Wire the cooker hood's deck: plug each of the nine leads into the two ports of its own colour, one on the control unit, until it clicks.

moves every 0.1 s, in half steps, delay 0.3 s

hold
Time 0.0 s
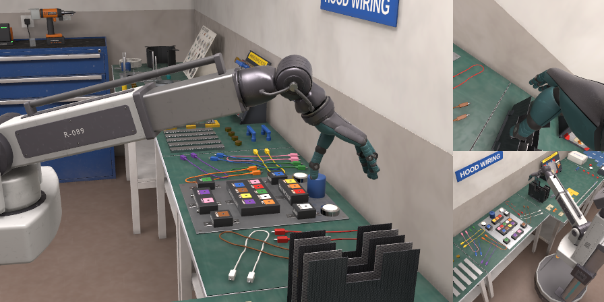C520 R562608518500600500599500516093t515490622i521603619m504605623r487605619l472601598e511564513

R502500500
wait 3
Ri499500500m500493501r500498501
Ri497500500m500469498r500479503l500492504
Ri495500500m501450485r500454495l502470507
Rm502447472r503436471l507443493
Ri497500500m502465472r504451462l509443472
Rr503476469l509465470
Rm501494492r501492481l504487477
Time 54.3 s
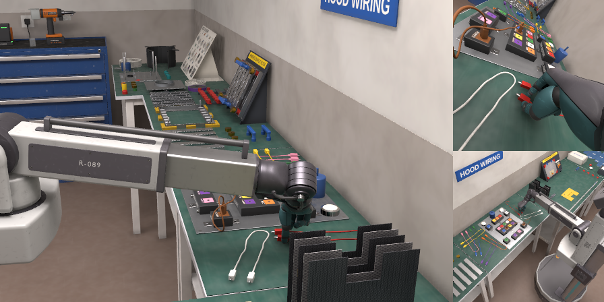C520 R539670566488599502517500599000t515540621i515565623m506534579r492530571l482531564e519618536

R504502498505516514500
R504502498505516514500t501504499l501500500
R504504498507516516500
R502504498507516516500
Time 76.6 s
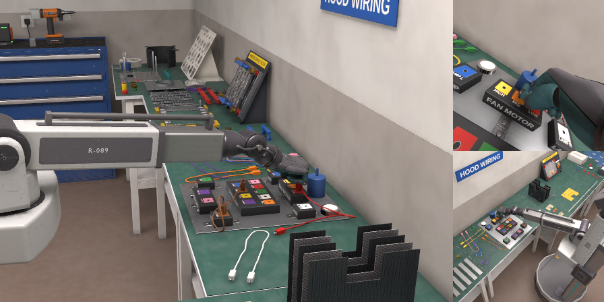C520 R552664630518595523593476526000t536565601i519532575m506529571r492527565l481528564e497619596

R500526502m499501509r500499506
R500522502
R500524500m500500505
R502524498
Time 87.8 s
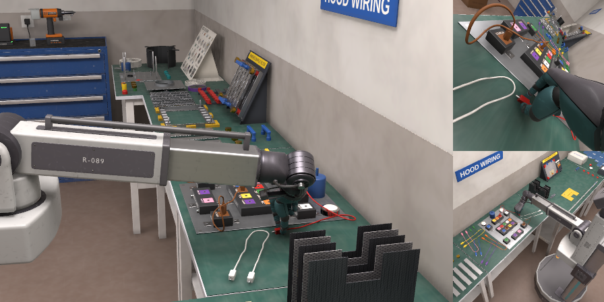C520 R537670578508600502479500598000t515536622i516561622m507534579r491530572l482531564e518617548

R502502500499518516500
R502502498499518516500
R504500498501518516500
R504500498501518516500
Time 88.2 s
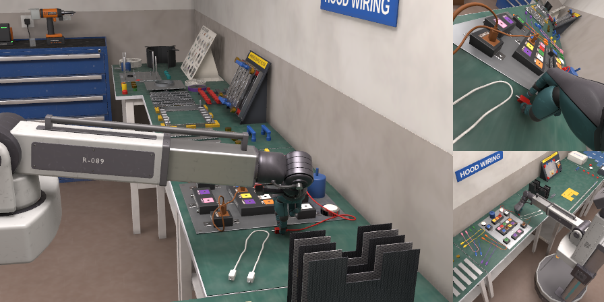C520 R537670578498600500494500600000t515536622i516561622m507534579r491530572l482531564e519617548

R504502500501518516500
R504502500501518516500t502505498m500500499r500500498
R504502498503518516500
R504502496503518516500
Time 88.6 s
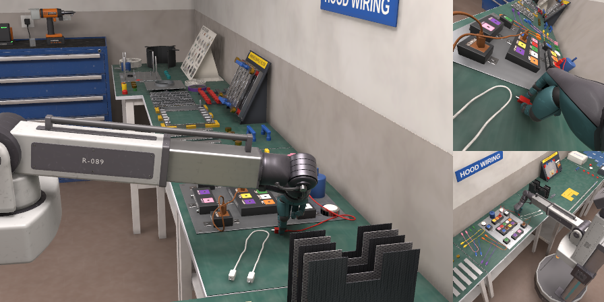C520 R538670578486599501508500600000t515536622i516561622m507534579r491530572l482531564e521618547

R502502496503518514500
R502502498505518514500
R502502498505518516500
R504504498505518516500
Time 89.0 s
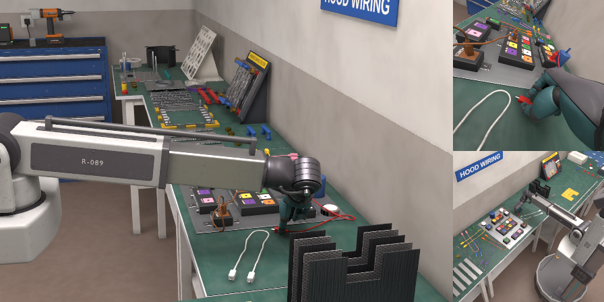C520 R538671578475597505521500598000t515537622i516561622m507534578r492530571l482531563e523619545

R504504498505518516500
R502504498507518516500
R502504498507518514500
R502504496507518514500t501503499
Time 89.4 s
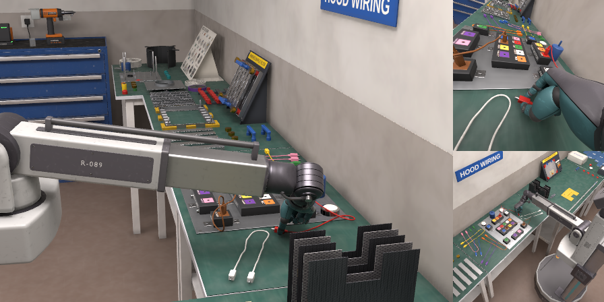C520 R538671578466594511533500595000t515537621i516561622m507534578r492530571l482531563e524621543

R502504496507518516500
R504504496511510522500
R504506498515504525500
R506506498515500527500
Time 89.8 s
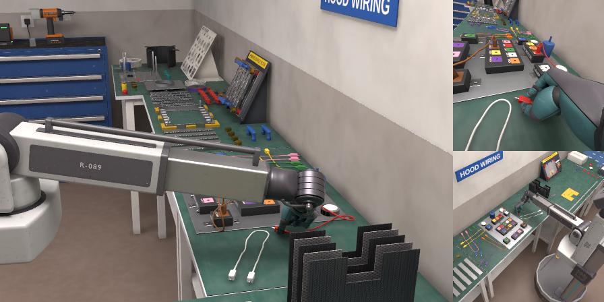C520 R538671577457588522546500589000t515537621i516562622m507534578r492530571l482531563e524624539

R504506498515500525500
R502504498509500516500
hold
hold
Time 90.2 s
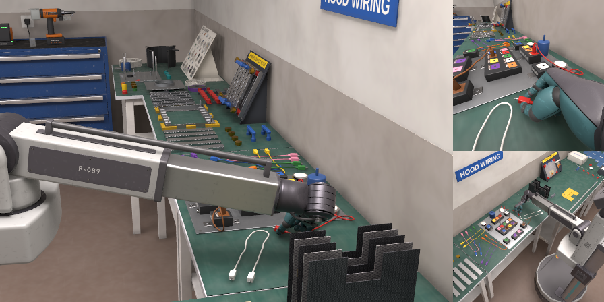C520 R538671577442575531548500588000t516537621i516562622m507534578r492530571l482531563e532630535

Rt500504499i500492498
Rt501509497i502487496m500500499r500500498l501500500
Rt502514495i503482495m500499497r500499496l501500498
R500500500t502515495m500499496l501500496
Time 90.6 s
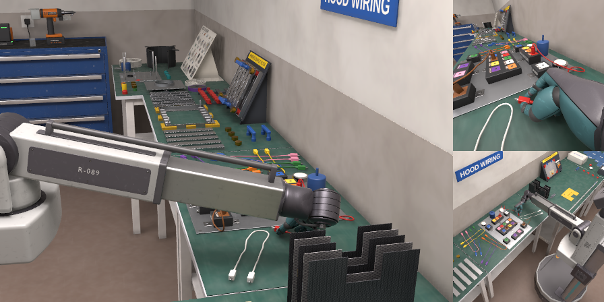C520 R538671577440574532548500588000t516537621i516562622m507534578r492530571l482531563e532631535

Rm500499496r500499496
Rt501516494i502485495m500499496r500500496l501500497
Rm500500496r500500496l501500498
hold
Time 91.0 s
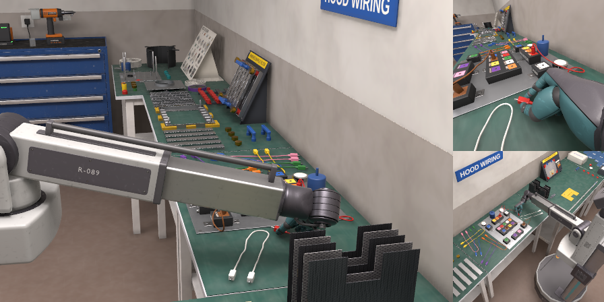C520 R538671577440574532548500588000t516536622i517559622m507533575r492529568l483531560e532631535

R502500498
R504496498
R508494496
R516492491
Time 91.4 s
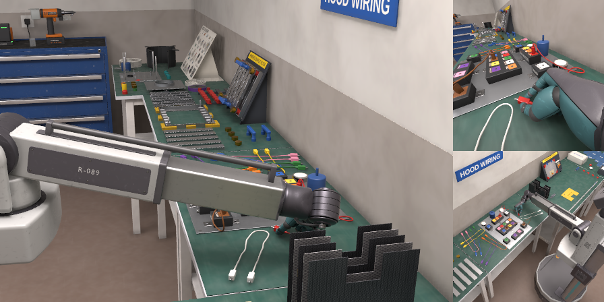C520 R538671577440574532548500588000t516537622i516559622m507533571r492529565l483531557e532631535

R524494487
R529494485
R531490483
R531480481
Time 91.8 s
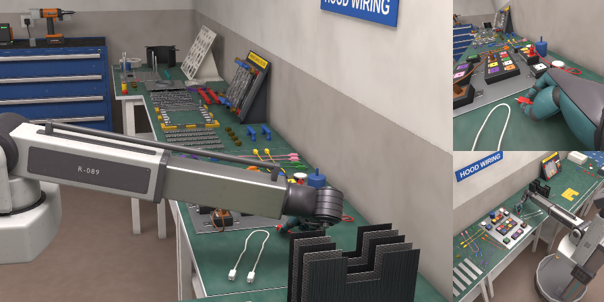C520 R541669576441574532548500588000t516537622i516559622m507533570r492529565l483531557e535630534

R527470483
R520458489
R512448494
R506434498
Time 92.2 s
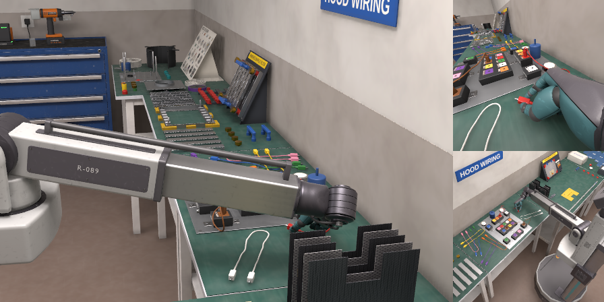C520 R548665572440574532548500588000t516537622i516559622m507533570r492529565l483531557e542626531

R502420502
R498406506
R494394510500502498500
R491390518496504490500
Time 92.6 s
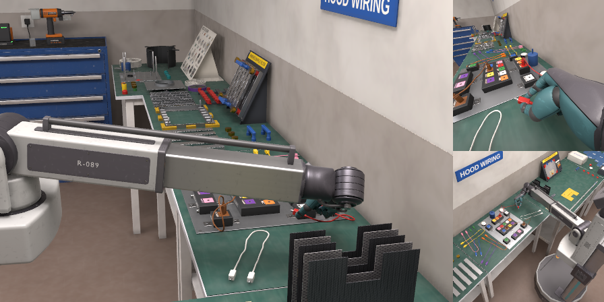C520 R549651572441574532548500588000t515537622i516559622m507533570r492529565l483531557e543614530

R487390527489506482500
R483392537485510475500
R478398545483512471500
R472408557479512467500
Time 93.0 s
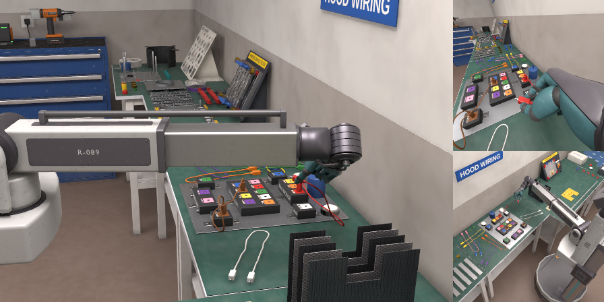C520 R548631575445578531550500587000t515537622i516559622m507533570r492529565l483531557e540598532

R471418565475514463500
R469436571472516461500
R467454573473516463500
R467472575471514463500
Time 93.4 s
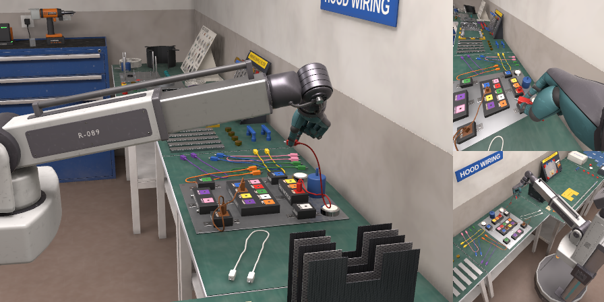C520 R543609587471594520558501581000t515537622i516559622m507533570r492529565l483531557e519568549

R467484577469514463500
R467500579469514465500
R469512577469516465500
R469528577467516467500
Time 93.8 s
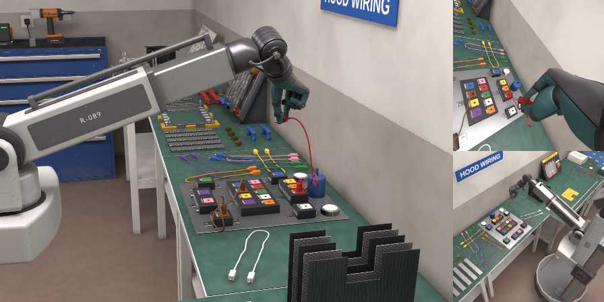C520 R537602603500600499567501574000t515537622i516559622m507533570r492529565l483531557e498559572

R469542577465514467500
R471558575463514467500
R473568571463514469500
R477582565465514471500
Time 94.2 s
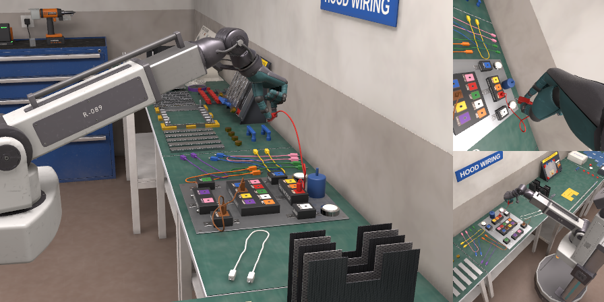C520 R530607619523594474575500566000t516537622i516559622m507533570r492529565l483531557e480566598

R478594559465514475500
R482602549467512479500
R488602541473510481500
R491594528481506487500
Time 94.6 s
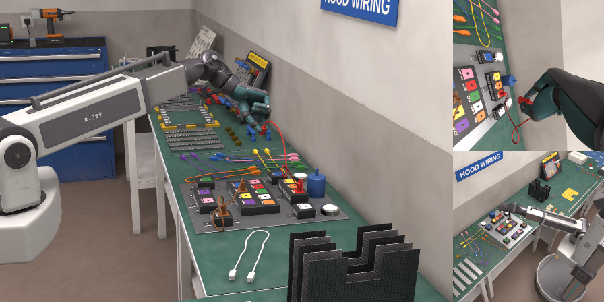C520 R525621631536579451581500558000t516537622i516559622m507533570r492529565l483531557e470580617

R495584518488504492500
R496568510
R498552506
R500538500
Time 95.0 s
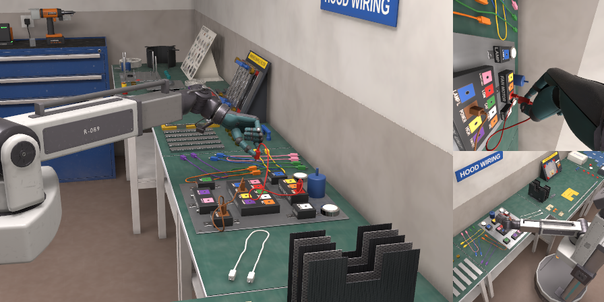C520 R522644639541563434585500553000t516537622i516559622m507533570r492529565l483531557e464608635

R502528498
R502516498
hold
hold
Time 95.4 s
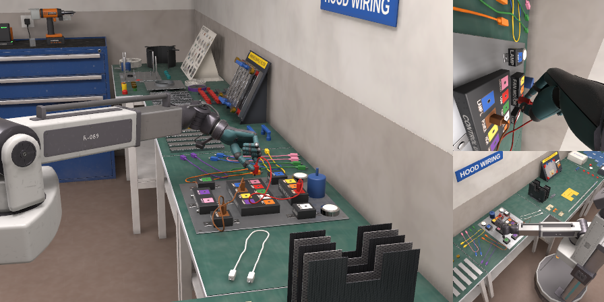C520 R522653640541563434585500553000t516537622i516559622m507533570r492529565l483531557e463615637

hold
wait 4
R506512496502500498500
R508522492502500496500
R508522492500500496500
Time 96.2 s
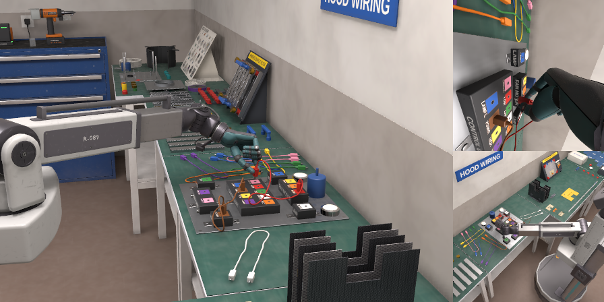C520 R522654640541563434585500553000t516537622i516559622m507533570r492529565l483531557e464616636

R508516496
R508510498
R508508498
R508508498
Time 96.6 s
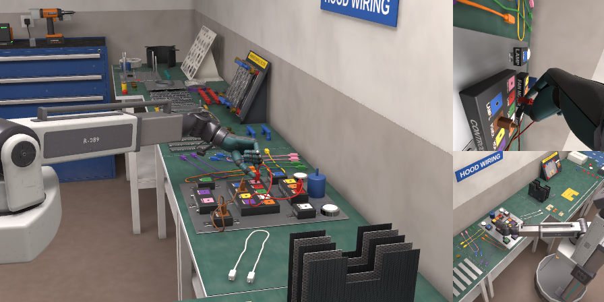C520 R523658639542562434585497552000t516537622i516559622m507533570r492529565l483531557e464620636

R506506500
R504504500
R500504498
R498502498
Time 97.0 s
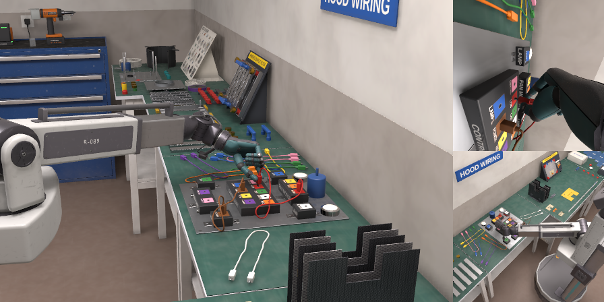C520 R525659639542562434585497552000t515537622i516559622m507533570r492529565l483531557e465621636

R496502500
R498504500
R500504500
R502504500
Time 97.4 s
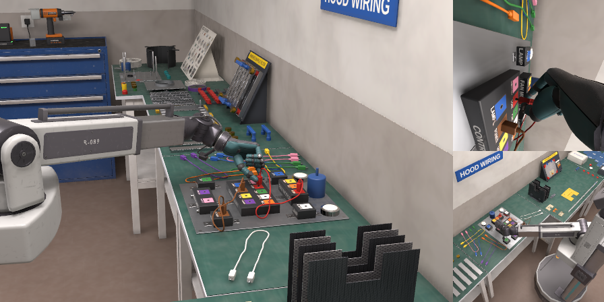C520 R524660639543562434585497553000t515537622i516560622m507533570r492529565l483531557e465622636

hold
hold
R502494498
R502488498
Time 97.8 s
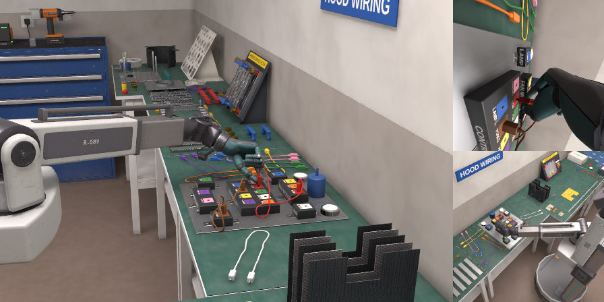C520 R524660639543562434585497553000t514537622i516560622m507533570r492529565l483531557e465622636

R496484502
R490484504
R494488502
hold
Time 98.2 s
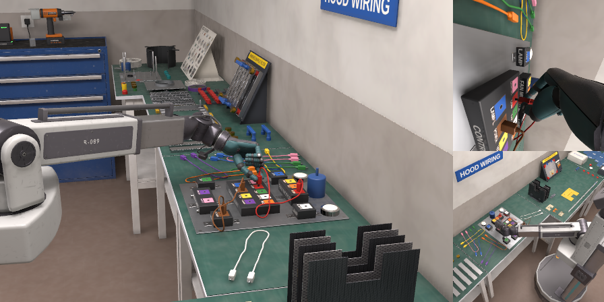C520 R524659639542562434585497552000t515537622i516560622m507533570r492529565l483531557e464620636

R502500498
hold
hold
hold
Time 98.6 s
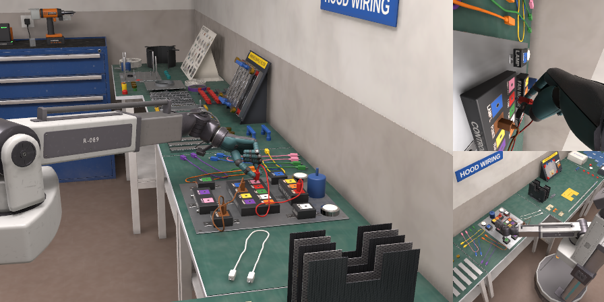C520 R523657640543562434585497553000t515537622i516560622m507533570r492529565l483531557e463619636

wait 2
R502504496500500498500
R504510492500500496500
R508512492500500496500
R510510496
R512506498
R510506498
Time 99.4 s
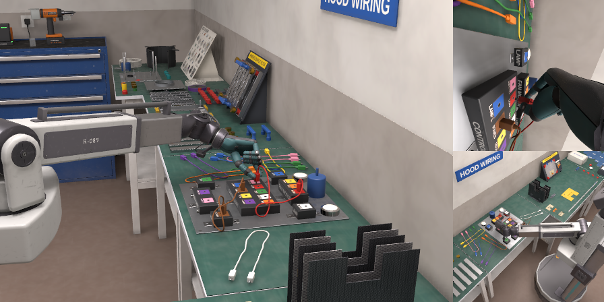C520 R523658639544561434585496552000t515537622i516560622m507533570r492529565l483531557e463621636

R504504498
R500504498
R496502500
R494502502
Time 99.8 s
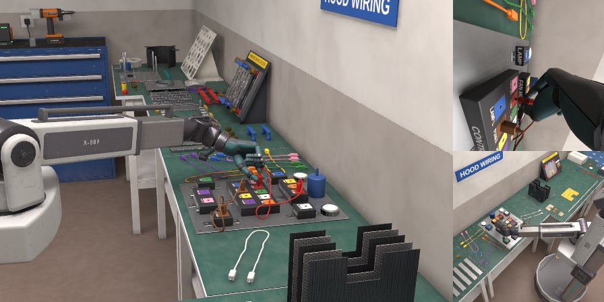C520 R525660639544561434585496553000t515537622i516560622m507533570r492529565l483531557e465623635

R496504502
R500504500
hold
hold
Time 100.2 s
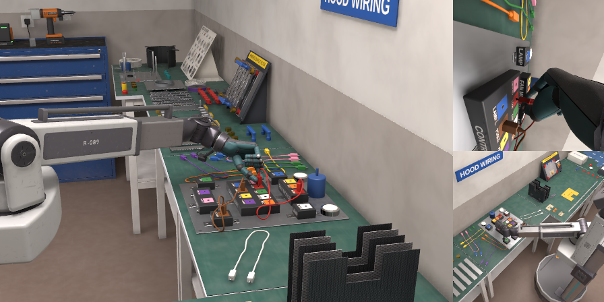C520 R524660639544561434585495553000t515537622i516560622m507533570r492529565l483531557e464623636

hold
R506500496516500509500t503515494i502485496r500500498l501500500
R510498494529500517500
R508498492529500517500
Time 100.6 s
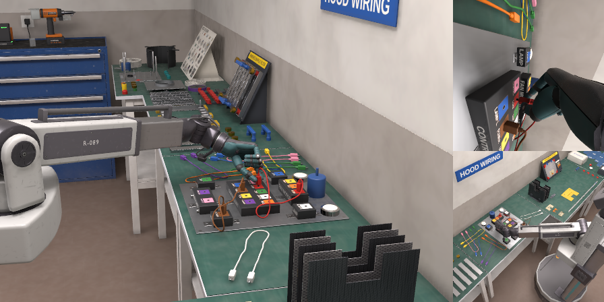C520 R524660639544561434585495553000t515537622i516560622m507533570r492529565l483531557e464623636

R504498494523500513500t504514494i502487496
R502498498518500511500
R502498498518500511500i502488496
R502498496518500511500t504513495
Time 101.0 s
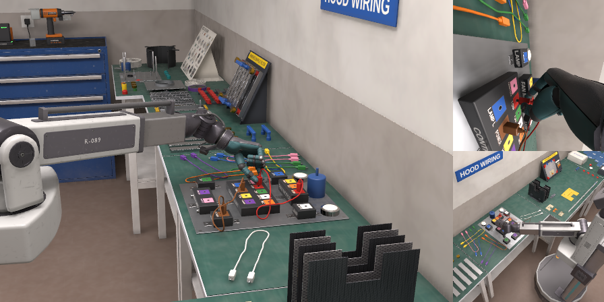C520 R524660639538575446585495552000t514537622i516559622m507533570r492528564l483531557e467618631

R502498496518500511500
R502498498518500509500
R500498496518500509500
R502498496518500511500
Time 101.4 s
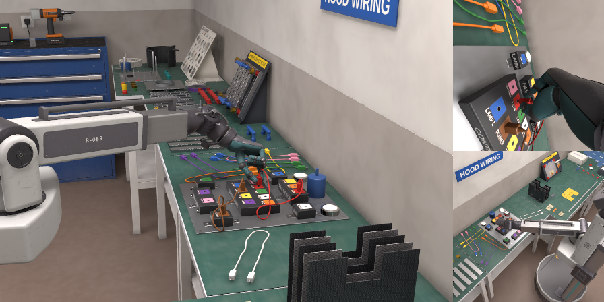C520 R524660639530585457586495551000t516537622i516560622m507533570r492528564l483531557e469613625

R504498496518500511500
R506498496518500511500
R506498496520500511500
R506500496518500511500
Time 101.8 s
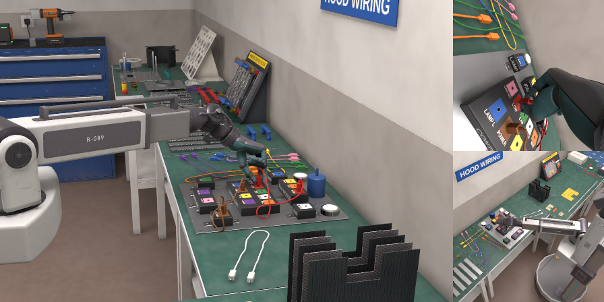C520 R524660639523592469586495550000t516537622i516560622m507533570r492528564l483531557e472611619

R504500496518500509500
R504500496518500509500
R504500496520500511500t501513495i502488497
R504500496523498513500
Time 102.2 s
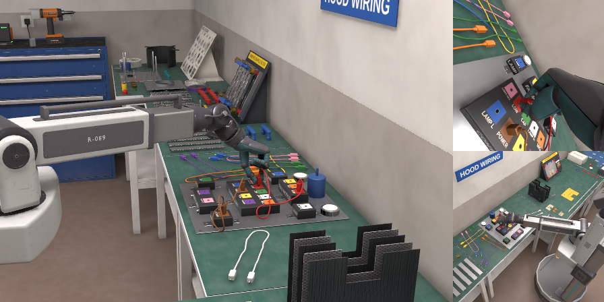C520 R524660639516597482587495549000t516537622i516560622m507533570r492528564l483531557e475610614

R504500494523500515500
R502500498510500506500
R502500500496500496500
R500500500492500494500t501514495i502486496
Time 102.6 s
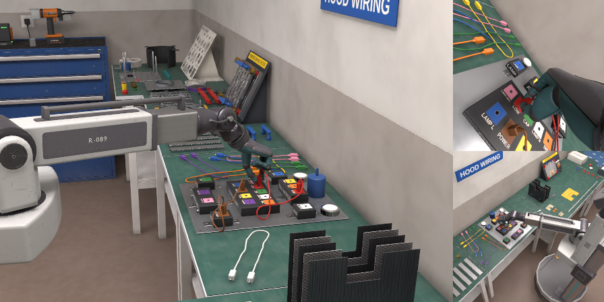C520 R525660638506600498587496549000t515537622i516560622m507533570r492528564l483531557e479609607

R500500500496500498500
hold
hold
hold
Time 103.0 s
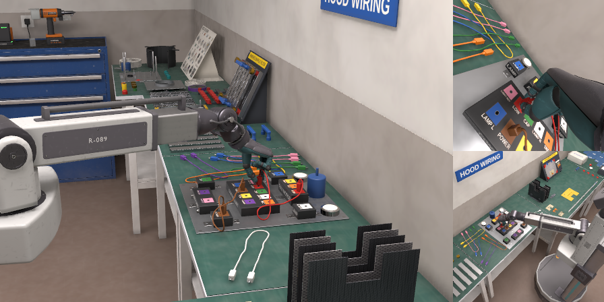C520 R525660638508600495587495549000t515537622i516560622m507533570r492528564l483531557e478609608

Rt503520491i504480493
R500502498t503523489i504476491
R500504498t503524489
R502506498
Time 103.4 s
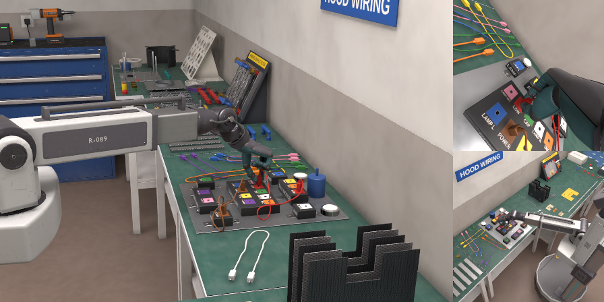C520 R524660639508600495587495549000t515537622i517560622m507533570r492528564l483531557e478609608

R502508500
R500510500
R500510498
R502510496
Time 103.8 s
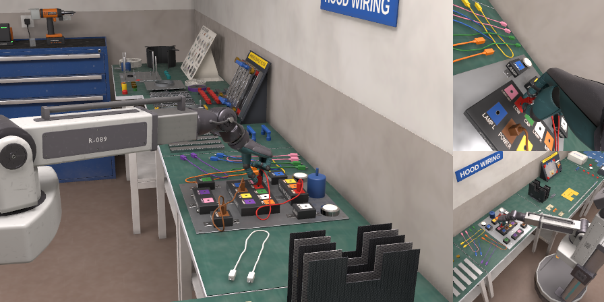C520 R524660639508600495587495549000t511538621i519559622m507533570r492528564l483531557e478609608

hold
hold
Rt510522490
Rt512522490
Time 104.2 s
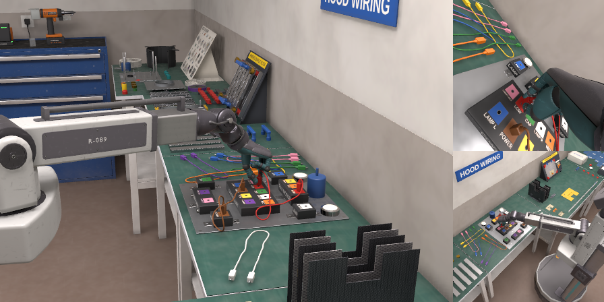C520 R524661639509600495587495549000t511539621i519559622m507533570r492528564l483531557e478610608

Rt513522490
Ri501477491
hold
hold
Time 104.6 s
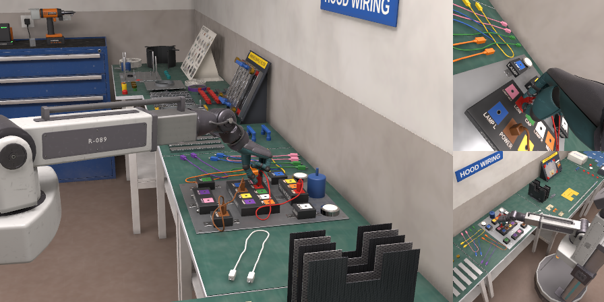C520 R524661639509600495587495549000t513538622i519559622m507533570r492528564l483531557e478610608

hold
hold
hold
R504508496t503524489
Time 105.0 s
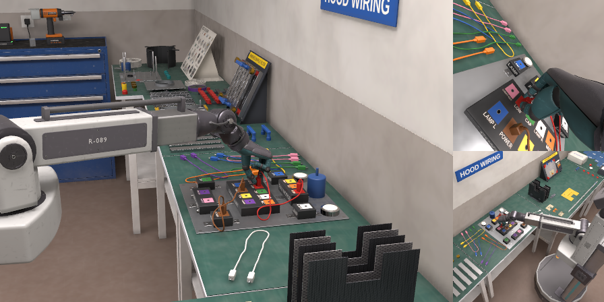C520 R524661638509600495587495549000t517537622i518559622m507533570r492528564l483531557e478610608

R506510496t502524489
R506510498t501524489
R504512500
R502512498t501524488
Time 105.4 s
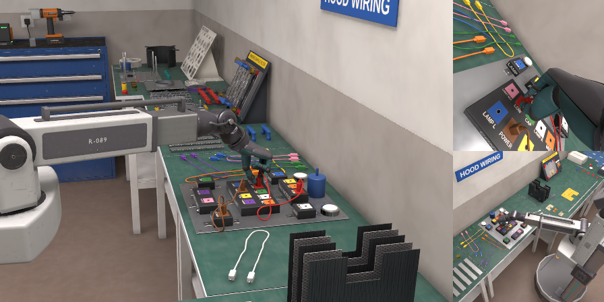C520 R524661638509600495587495549000t517538622i518559622m507533570r492528564l483531557e478610608

R502512496
hold
R504512494
R504512496
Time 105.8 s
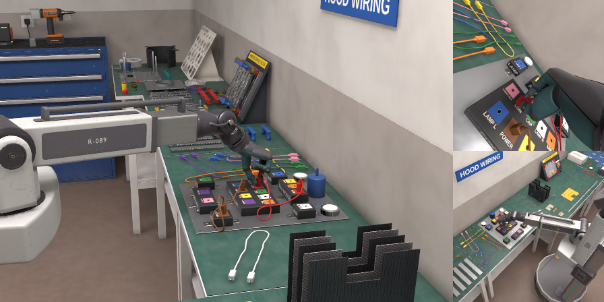C520 R524662638509600495587495549000t516538621i518560622m507533570r492528564l483531557e478611608

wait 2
R504508498t499500500i499498500m500503514r499502510l500501510
R502504500t499491501i498506501m499504517
R502502500t499487500i497510501m499506517
R500498498t499486500i497511501m499506515r500501503l500500502
R500496498t500494500i499505500m500505511r500501503l500501502
R502496498t500499500l500501502
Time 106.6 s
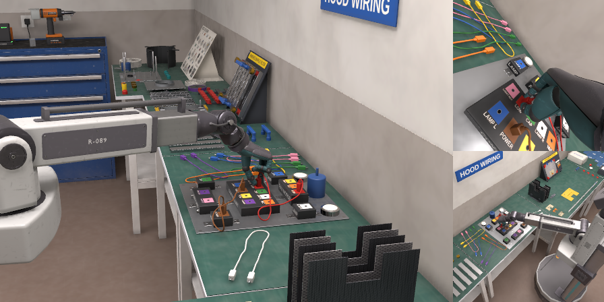C520 R524662638508600495587495549001t515533622i516563622m506535583r492530573l483531565e478611608

R504492500t500502500i500499500r500500502l500501505
R504484498i500499500m499501501
R502474498t500501500m499500499l500500502
R502466498m500499497
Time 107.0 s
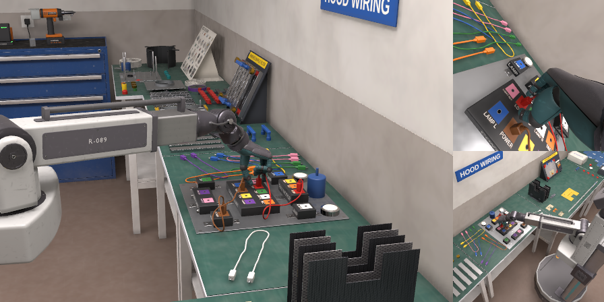C520 R524661638508600495587495549016t515524622i515570623m506539593r492531577l482532567e478610608

R502466498m500497494
R502470498m501497494
R500482498m500498497
Rm500499498
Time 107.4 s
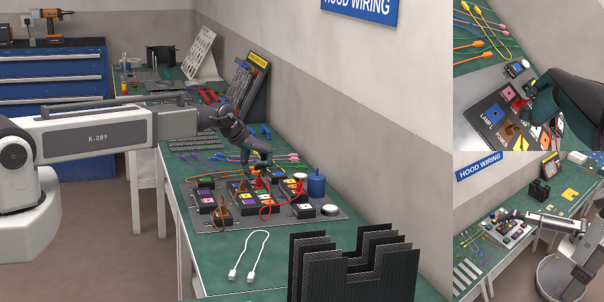C520 R524655638508600495587495549014t515526622i515569623m506539592r492531578l482532570e478604608

R502500500
hold
hold
hold
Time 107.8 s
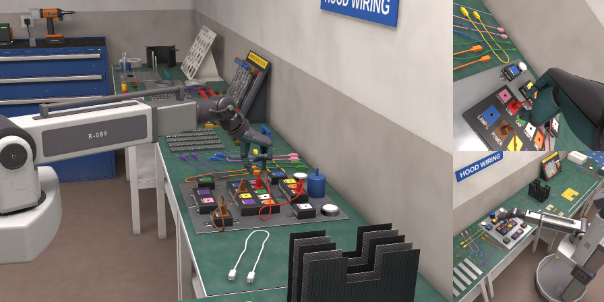C520 R524652639508600495587495549012t515526622i515569623m506537587r492531578l482532570e478602608

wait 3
R502478496
R502454490
R501436472
R500430452
R497448424
